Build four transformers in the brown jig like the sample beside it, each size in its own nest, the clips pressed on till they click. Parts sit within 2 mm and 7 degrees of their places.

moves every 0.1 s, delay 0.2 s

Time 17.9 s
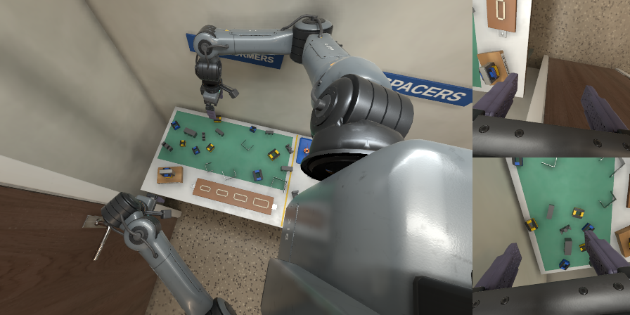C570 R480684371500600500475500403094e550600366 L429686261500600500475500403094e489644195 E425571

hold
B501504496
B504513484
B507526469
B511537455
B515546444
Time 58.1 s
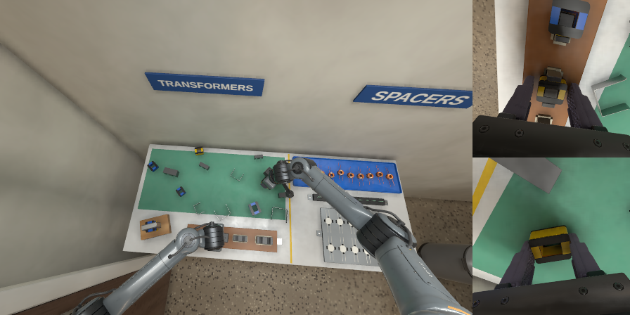C569 R538730311488599512431500427050e593632249 L483727249500600500507500600050e415646200 E500569

R498484483500494500500 L491477511500495500500
R496483466500489500500 L480488522500489500509
R494484453500486500500 L471496530500487500500
R493487446499484500500 L467501535500486500500
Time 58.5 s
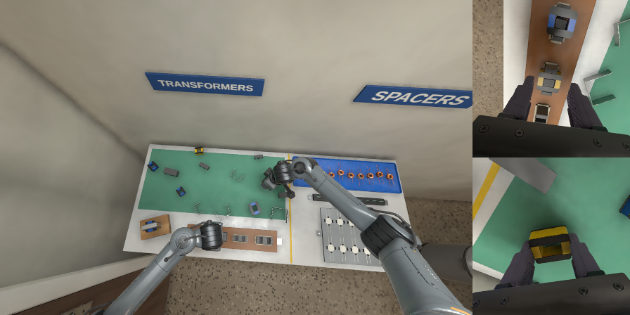C569 R538726307487599511434500425050e596632248 L481718252500600500504500600050e420647192 E500569

R493489443499484500500 L466503537500485501500
R493490443500484500500 L466504537500485501500
R492492442500484500500e517495482 L466504537500486500500
R492493443499484500500 L466505537500486500500
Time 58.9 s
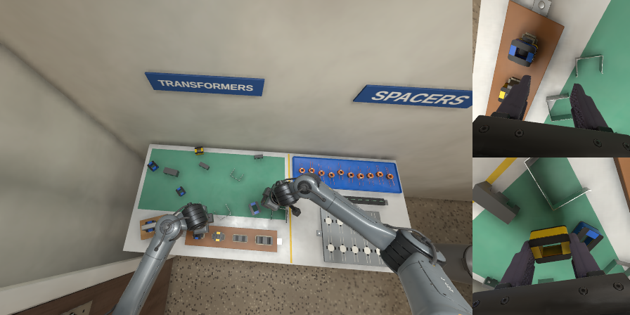C569 R535719284486599508453500412050e606631238 L467718266500600500483500598059e428648191 E500569

R493494446499484500500 L466505537501485501500
R493495451500484501500 L466506537501485501500
R495498460500486501500 L468507534500486500500
R497500472500490501500 L472507531500486500500
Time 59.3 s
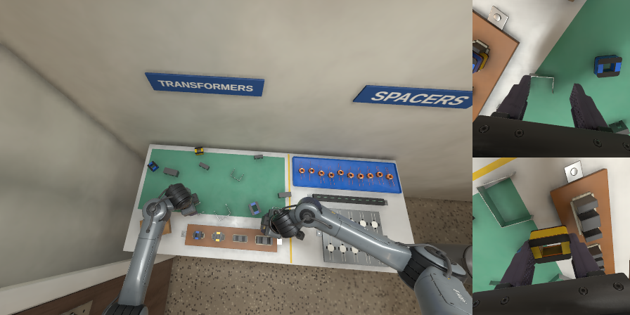C569 R532716259484599504477500403050e613630230 L452721283500600500461500592059e433650200 E500569

R499500486500494500500 L478506525501488500500
R499500495500498500500 L484506517501490501500
R499500500 L492504508
L498501502500499500500
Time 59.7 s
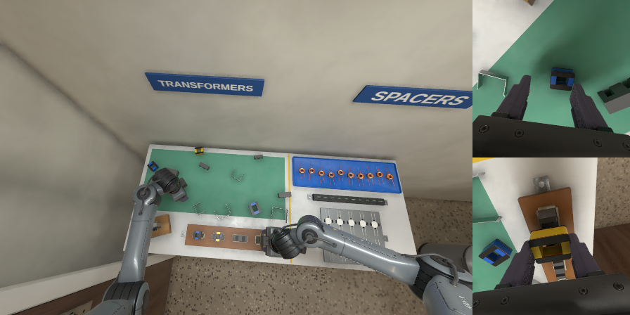C569 R530716246483599501493500400050e616629226 L440724296501600500443500582059e432650211 E500569

hold
hold
R500503500 L500502500
R500507500 L500504500
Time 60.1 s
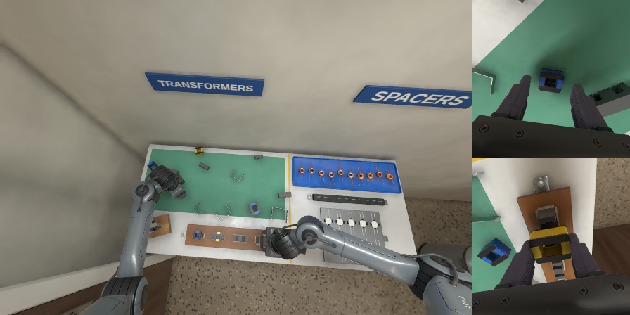C569 R530716246483598501493500400050e616629226 L437725298500600500439500579059e431650213 E500569

R500508500 L500504500
R500506500 L500504500
R500507500 L500505500
R500509500 L500505500
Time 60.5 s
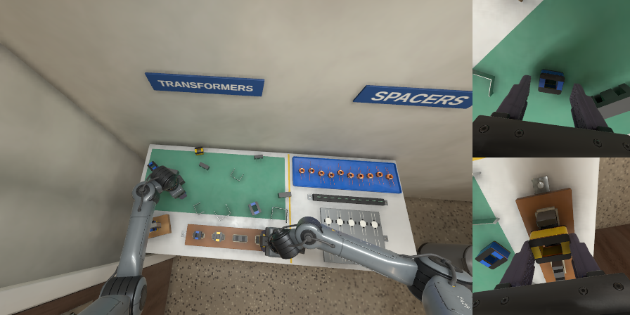C569 R530719246483598501493500400050e615630226 L437726298500600500439500579059e430649214 E500569

R500510500 L500507500
R500509500 L500510500
R500507500 L500509500
R500505500500500499513 L500505500500499500473
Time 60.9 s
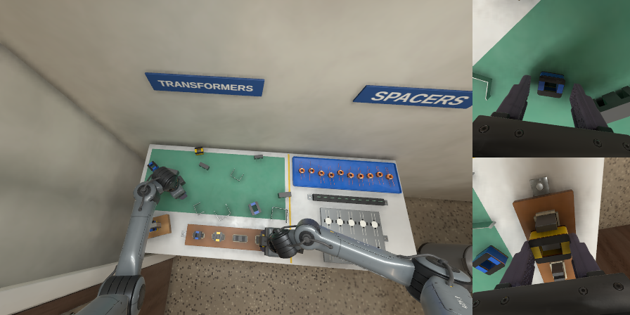C569 R530722246483598501493500400050e614630225 L437728298500600500439500579059e429649214 E500569

L500502500
R500501500 L500501500
hold
hold
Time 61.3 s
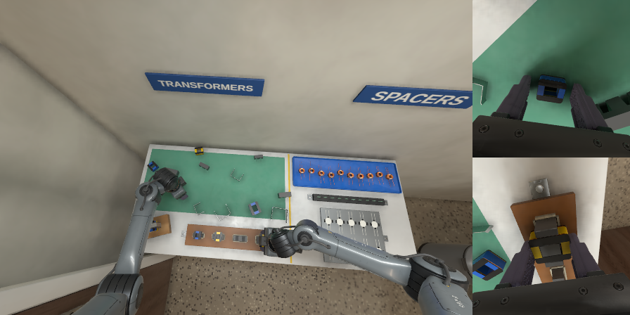C569 R530725246483599501493500400050e614631225 L437731298500600500438500579059e428649215 E500569

hold
R500496501 L500499500
R500480500 L500493500500500500495
R500466502 L502487498500501500500
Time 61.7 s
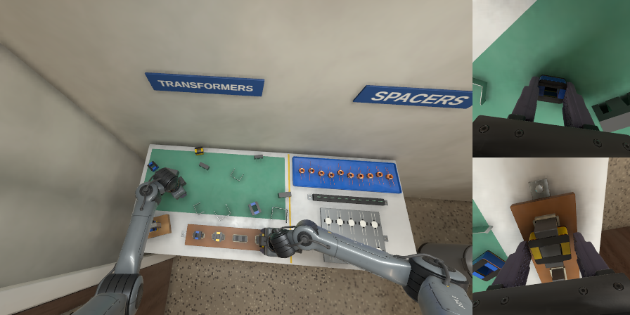C569 R530725246484599501493500400063e614631225 L437732298500600500438500579036e428649215 E500569

R499474509500496500500e500497512 L513485488500507500500
R496489518500492500509 L524484475500512500500
R494498525499491500500 L533486464500515500500
R492503528499490500500 L537489459500517500500
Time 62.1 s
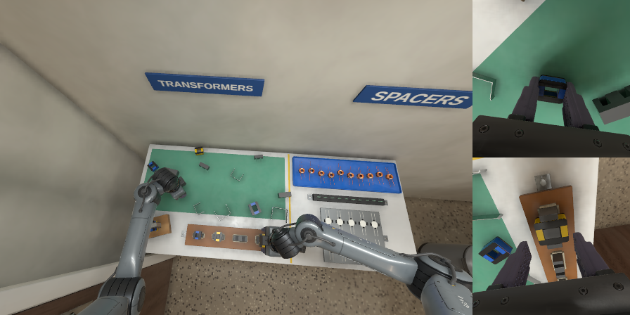C569 R530715247483599502494500400063e615630227 L438728297500600500440500580036e430650212 E500569

R492507530500489500500 L540490457500518500500
R492508530500489500500 L540491457499517500500
R492508530500490500500 L541493456499517500500
R493509530500490500500 L540494457500517499500
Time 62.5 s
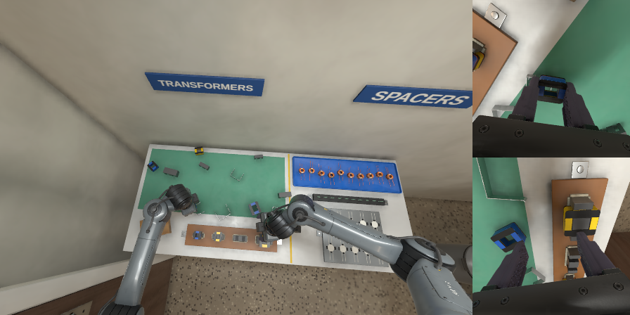C569 R526715260483599498511500401072e608631237 L456721278500600501464499593036e430649197 E500569

R493510527500490500500 L538495459500517499500
R493510524500490500500 L535497463499517500500
R495509519500491500500 L528499472499515500500
R498507513500493500500 L520501480500511499500
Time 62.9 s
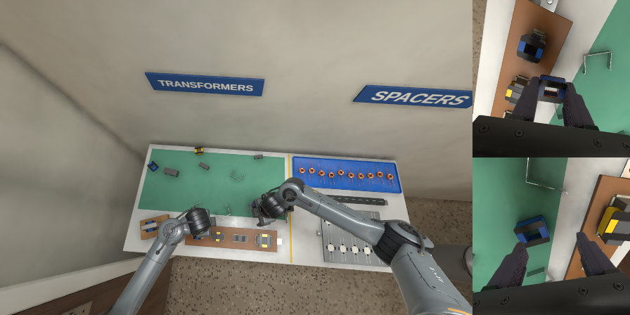C569 R523720273484599495526500404072e600631246 L473718259500600501490499599036e423647190 E500569

R499504506501496500500 L510502489500506499500
hold
R500500500
hold
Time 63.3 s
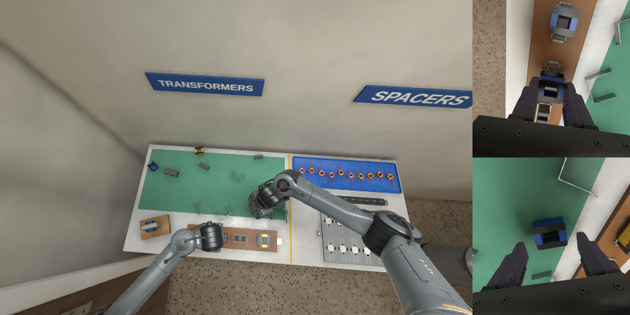C569 R522723279484599494537500407072e595631250 L482718249500600500507500600036e419646193 E500569

R500501500
R500507500 L500505500
R500512500 L501510500
R499514500 L500509500
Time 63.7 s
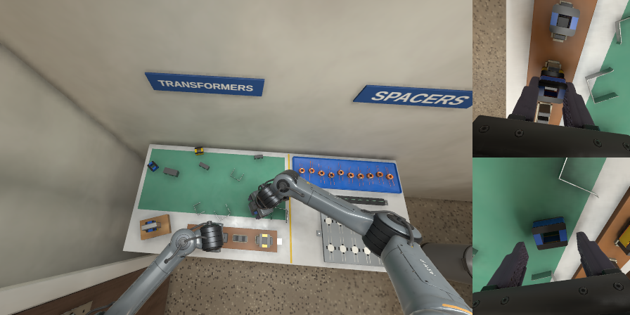C569 R522723279484599494537500407072e596631250 L483718249501600500507500600036e419646192 E500569

R499513500 L500506500
R500510499 L500504499
R501506500500500500474 L500503500500500500514
L500501500
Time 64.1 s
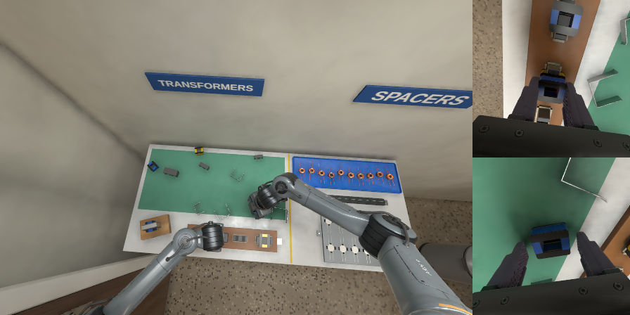C569 R521729279484599494537500407072e594632249 L483722249500600500507500600036e417646196 E500569

hold
R500500500
hold
hold
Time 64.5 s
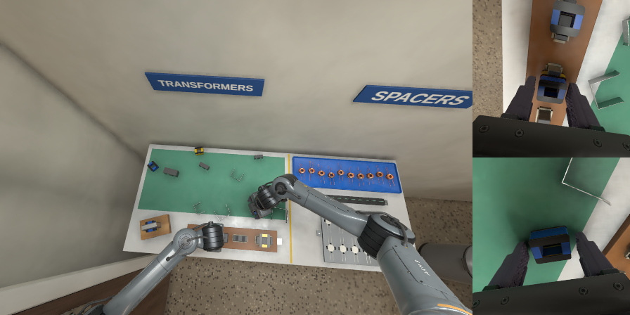C569 R522730279484599494537500407063e593633249 L483723249500600500507500600050e417646196 E500569

R500499500 L500498500
R500494500500500500494 L500490500
R500487499500501500500 L500482503500499500500
R502481495500504500500 L496484517502490501500
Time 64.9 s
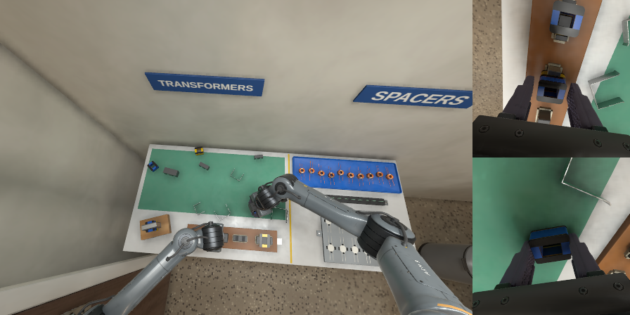C569 R522730279484599494537500407050e593633249 L483722249500600500507500600050e417646196 E500569

R503479489500507500500 L491491534504481501513
R504479481500509500500 L487496548505476500500
R506481475500510500500 L485499553505473499500
R509485470499510500500 L484501555505472499500
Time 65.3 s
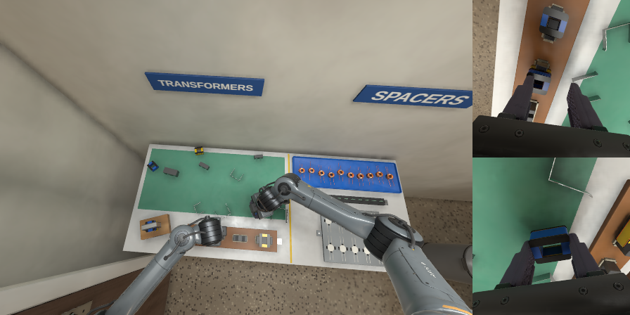C569 R522727279484599495532500405050e597636251 L481720260500600503492497600050e421651197 E500569

R509488468499511500500 L485502556506472499500
R508490468500511500500 L485502557506473498500
R507492468500510500500 L484503556506473497500
R508496469500510500500 L485503555507473497500
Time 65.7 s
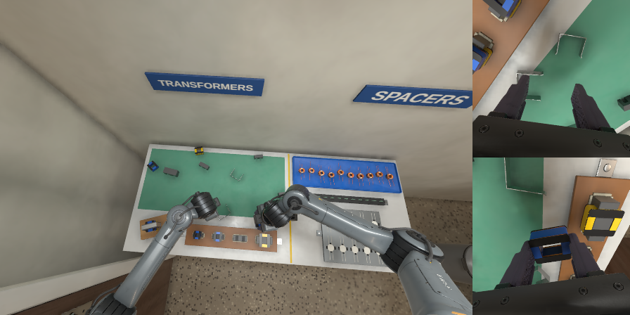C569 R526719267483599497516500401050e606635243 L474720285498599510451490587063e425653206 E500569

R507499472500510501500 L484503556507473497500
R505502478500509501500 L485504556506473496500
R504504486500507500500 L485504555506473495500
R502503494 L484504556507474495500
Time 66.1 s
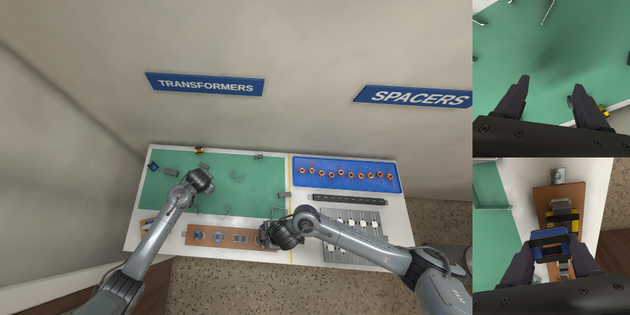C569 R529714250483599500499500400050e614630229 L467718306497598519420486558063e428649217 E500569

L484505555507474495500
L486505552507474494500
L488505547507475493500
L490505537506478494500
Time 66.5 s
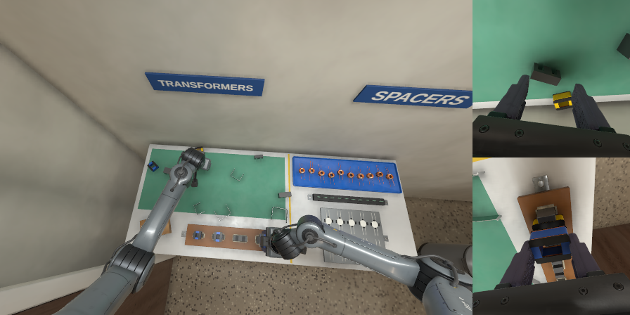C569 R530715246483599501493500400050e616630225 L460720331495596526402490520063e435646233 E500569

L493505526505482495500
L496504513503490497500
hold
hold
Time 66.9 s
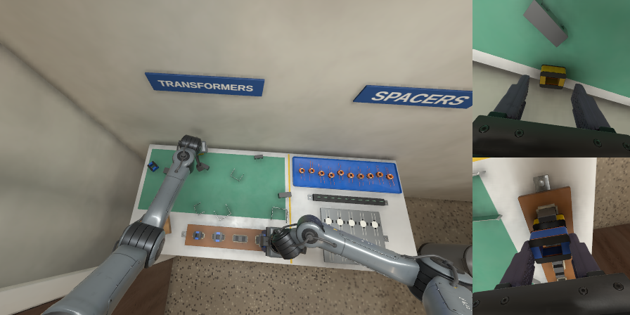C569 R530715246483599501493500400050e615630225 L456723348494594533401499485063e441641246 E500569

hold
R500502500 L500501503
R500505500 L499503505
R500506500 L500507503
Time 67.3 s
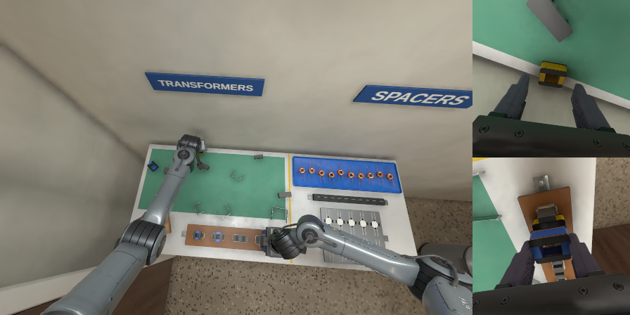C569 R530715246483599501493500400050e615630225 L455723349494594533402500483063e442640247 E500569

R500506500 L500510500
R500505499 L500512500
R500504500e500499503 L500513501
R500503501 L500510500
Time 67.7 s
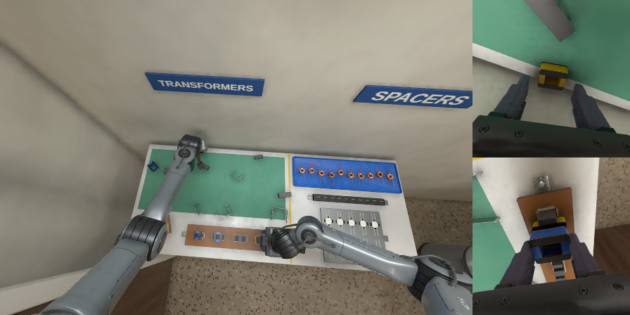C569 R530717246483599501493500400050e615630225 L455725350494594533401500483063e442639250 E500569

R501503500500500500513 L500506500501500500473
hold
R500501499
hold
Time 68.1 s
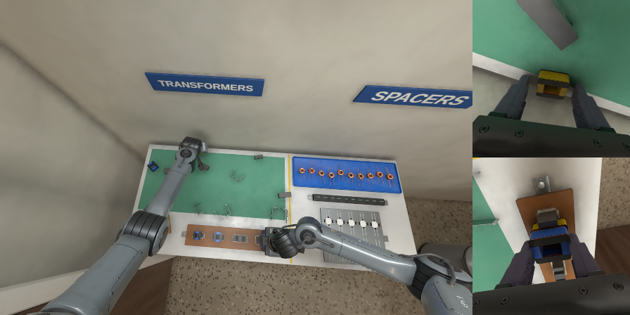C569 R530719246483599501493500400050e615630226 L455730350494594534401500483063e443637252 E500569

L500500500
hold
R500498500 L500499500
R500488500 L500494500
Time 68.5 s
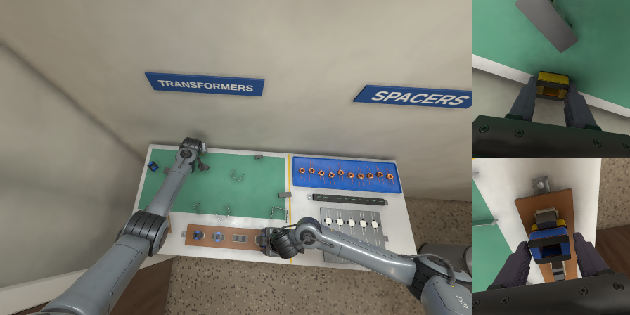C569 R530719246483599501493500400063e615630226 L455730350494594534401500483040e444637252 E500569

R500480502500501500500 L501488498499502500494
R500483514500506499500 L507483487497509501500
R500491527501512499500 L514481472496517502500
R499498535501516499500 L520484459495521502500
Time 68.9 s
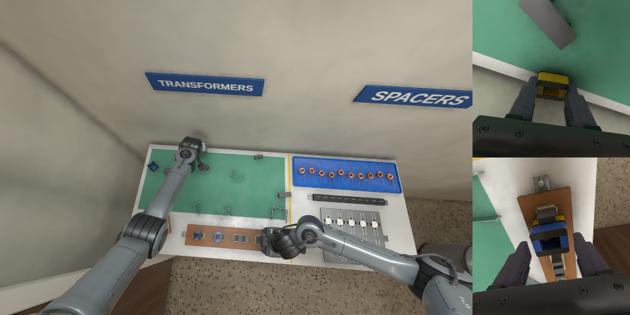C569 R530715246483598501493500400063e616629226 L455728350495594534401500484040e443638250 E500569

R500501540501517499500 L524489452495524502500
R499502544502517499500 L526491450496525501500
R499502544502517500500 L525493449496525500500
R499503543502517500500 L526494448496525500500
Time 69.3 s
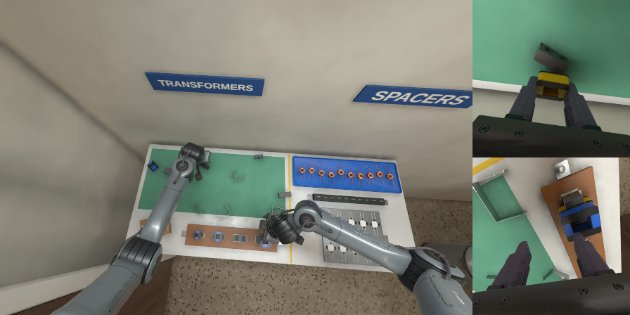C569 R530713261485599506471502404063e611631230 L464721333501596528401497515040e438646234 E500569

R500504544502517500500 L527495449496525500500
R500504544502517501500 L527496449497525499500
R499503543503517501500 L526496448498525499500
R499504542503516501500e486501515 L526497448498525498500
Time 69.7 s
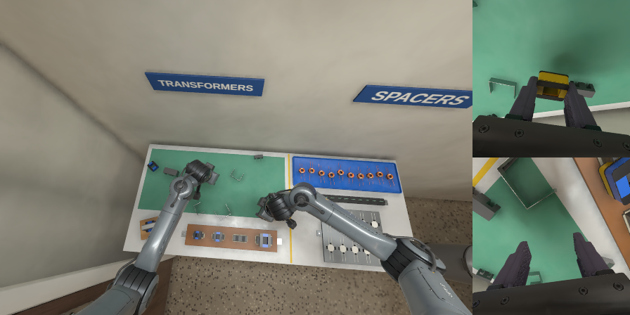C569 R529714281488598513447504416063e605634235 L475718310510597520414498551040e437650217 E500569

R499504543503516501500 L526498448498525498500
R500504544503517502500 L527498449499525497500
R500505543503517502500 L527498449500525497500
R500505542503517502500 L526499448500524496500
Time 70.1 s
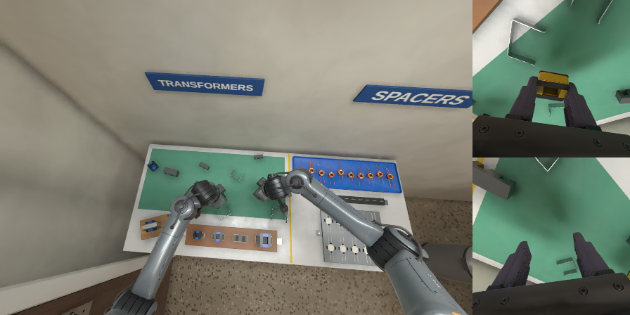C569 R529716300490598519427506432063e598635242 L486716287518598513439501580040e437650202 E500569

R499505543503517502500 L525499449501524496500
R499505543503516503500 L524501452502524495500
R499505543503516503500 L522502456502524495500
R500506541504516503500 L518504466501521495500
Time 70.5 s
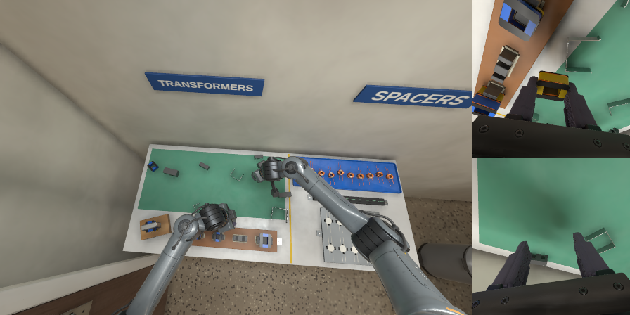C569 R529718319493597525411505454063e589635248 L498715264526596505473502596040e434649192 E500569

R500506536504516503500 L513505476501516496500
R500505528503514503500 L506503488501509498500
R499504520503511503500 L501501497
R500503511502506502500
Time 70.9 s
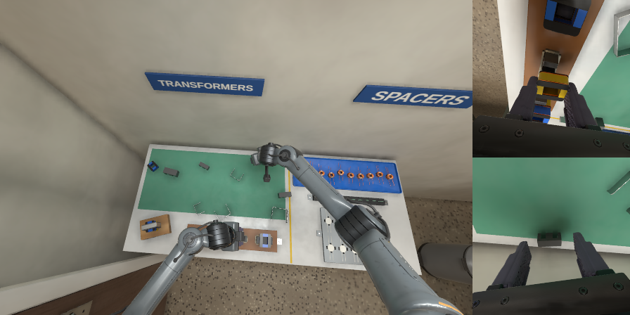C569 R529721337495595531403502478063e579633255 L506717248534594498505500600040e428648189 E500569

hold
hold
hold
R500502500 L501503500
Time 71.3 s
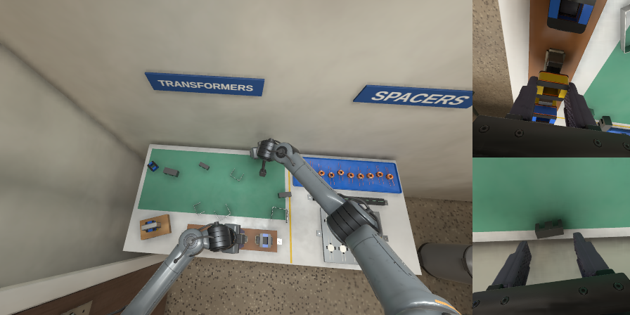C569 R529722343496594534401500488063e575633257 L506717248534594498507500600040e428648190 E500569

R500505500 L501507500
R500506500 L501508500
R500505500 L500507500
R500505500 L500507500
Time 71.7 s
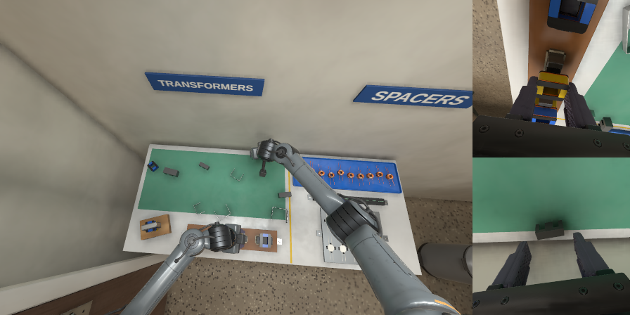C569 R529723343496594534401500488063e575633257 L507719248534594498507500600040e427648191 E500569

R500506500 L499507500
R500510500 L500507500
R500512500 L500507500
R500510500 L500507500
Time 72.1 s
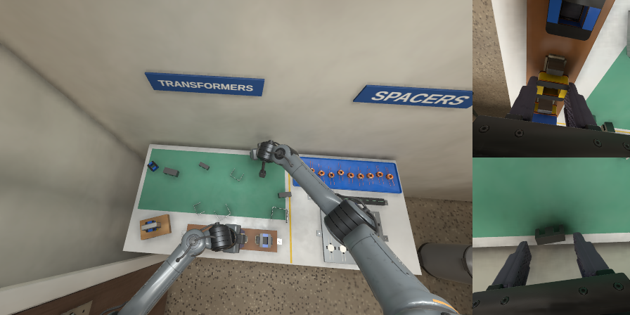C569 R529726343496594534401500488063e573633258 L507722248534594498507500600040e426648192 E500569

R500506500500500500474 L500505500500500499514
R500503500 L500502500
hold
hold
